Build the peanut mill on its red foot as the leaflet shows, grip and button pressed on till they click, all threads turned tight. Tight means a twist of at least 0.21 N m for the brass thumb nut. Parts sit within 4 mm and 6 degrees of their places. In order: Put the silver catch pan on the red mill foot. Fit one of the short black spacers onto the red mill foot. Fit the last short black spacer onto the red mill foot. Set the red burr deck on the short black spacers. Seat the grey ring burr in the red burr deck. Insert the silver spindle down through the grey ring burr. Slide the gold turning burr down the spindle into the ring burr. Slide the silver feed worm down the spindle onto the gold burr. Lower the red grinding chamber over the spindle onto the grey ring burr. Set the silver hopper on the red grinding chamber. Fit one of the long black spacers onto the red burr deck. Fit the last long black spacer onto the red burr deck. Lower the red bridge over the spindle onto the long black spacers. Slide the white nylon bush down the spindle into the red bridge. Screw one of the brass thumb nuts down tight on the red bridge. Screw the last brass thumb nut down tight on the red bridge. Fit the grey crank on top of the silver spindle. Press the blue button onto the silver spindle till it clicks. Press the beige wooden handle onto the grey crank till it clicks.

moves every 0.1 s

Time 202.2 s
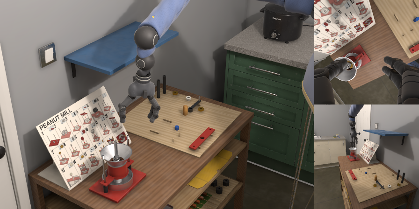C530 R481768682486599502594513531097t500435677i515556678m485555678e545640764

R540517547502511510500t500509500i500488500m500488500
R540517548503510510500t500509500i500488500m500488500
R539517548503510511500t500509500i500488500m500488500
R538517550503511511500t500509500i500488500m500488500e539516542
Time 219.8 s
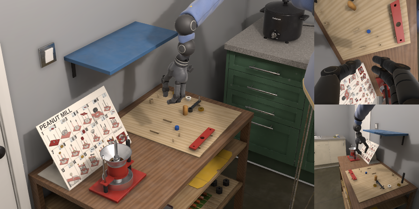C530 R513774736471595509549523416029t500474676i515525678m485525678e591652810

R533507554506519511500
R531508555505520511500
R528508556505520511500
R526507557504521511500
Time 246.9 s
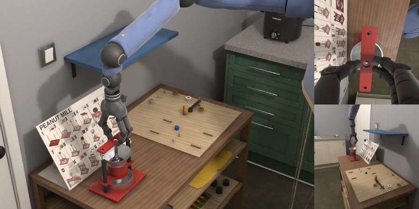C530 R456773651500600499584499446029t500474676i515526678m485526678e527648725

R501501499
R501502499
R502502499
R502502499
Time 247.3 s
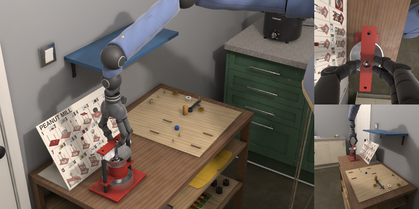C530 R456775651500600499584499446029t500474676i515526678m485526678e527650724

R501501500
R501501500
R501500499
R501501499
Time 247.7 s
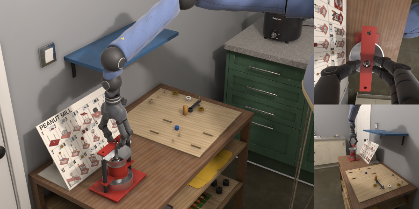C530 R456777652500600499584499446029t500474676i515526678m485526678e527651724

R500502499
R501502499
R501501499
R501501499
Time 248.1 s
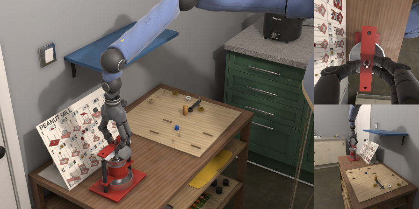C530 R456779652500600499584499446029t500474676i515526678m485526678e527652724

R501501499
R502500499
R502500499
R501502499
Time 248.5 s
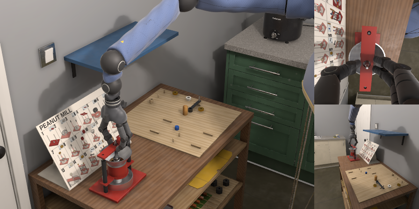C530 R456780652500600499584499446029t500474676i515526678m485526678e527653724

R501503499
R502503499
R502503499
R501503499
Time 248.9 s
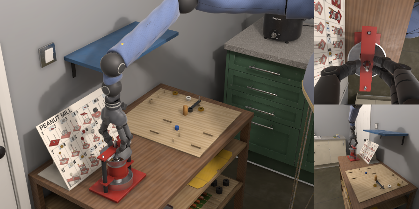C530 R456782652500600499584499446029t500474676i515526678m485526678e527654723

R501502499
R501501499
R501501499e499502495
R501501499e498502494
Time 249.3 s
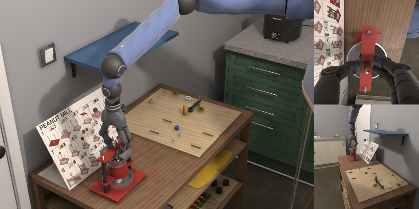C530 R456784652500600499584499446029t500474676i515526678m485526678e527655723

R501500499
R501497499
hold
hold
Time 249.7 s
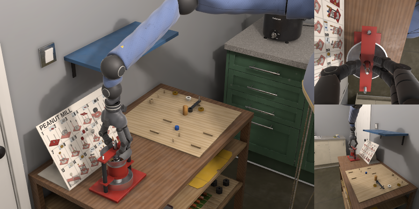C530 R456785652500600499584499446029t500474676i515526678m485526678e527655722

hold
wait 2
Rt500524491i500479492m500478492
Rt500509498i500492498m500491498
Rt500499500i500501500m500501500
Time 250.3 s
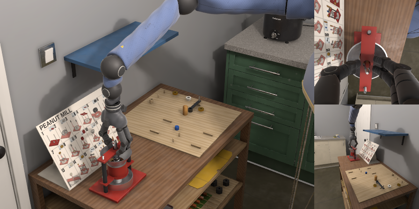C530 R456785652500600499584499446031t500473677i515526678m485526678e527655722

Rt500498500i500502500m500502500
Rt500498499i500503500m500503500
R502497499t500497500i500504500m500504500
R502489499t500492500i500507500m500507500
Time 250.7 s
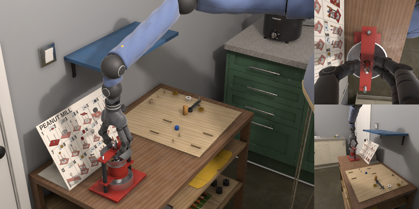C530 R456784652500600499584499446038t500470676i515530678m485530678e527655723

R501479500
R501471499
R502468498
R501471499
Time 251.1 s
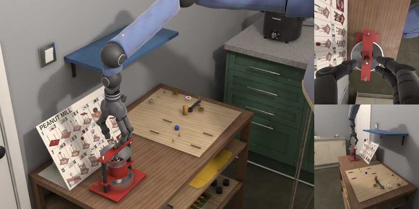C530 R456772652500600499584500446049t500463676i515535678m485535678e527648725

R501480499
R501490499
R501496499
hold
hold
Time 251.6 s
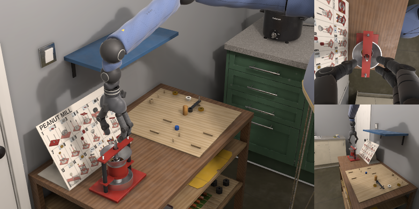C530 R456768652500600499584499446050t500463676i515535678m485535678e528646725

R507496505500499500500t500502500i500498500m500498500
R515494513500498500500t500509498i500493498m500492498
R524495525500497501500t500503499i500497499m500497499
R532498533501495501500t500510497i500492498m500491498e515495541
